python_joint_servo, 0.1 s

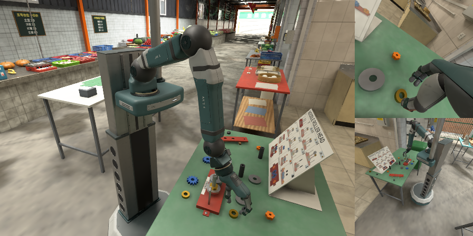R joints 2 60 108 -25 0, 594 -6 55, -1 0 -100, 100 -4 -1, 41, tips 15 19 124, 24 75 125, 7 75 125. Torso joints 782. Base. Camera 795 -515 652, -64 64 -44, 70 71 1
arm.servo_j([0.041, 1.045, 1.892, -0.435, 0.004])
arm.gripper.move(0.041)
arm.move_thumb(0.015, 0.019, 0.124)
arm.move_index(0.024, 0.075, 0.125)
arm.move_middle(0.007, 0.075, 0.125)
torso.move(0.782)
base.move(0.000, 0.000, 0.000)

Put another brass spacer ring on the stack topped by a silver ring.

arm.servo_j([0.043, 1.067, 1.884, -0.455, 0.001])
arm.move_thumb(0.015, 0.020, 0.124)
arm.move_index(0.024, 0.074, 0.125)
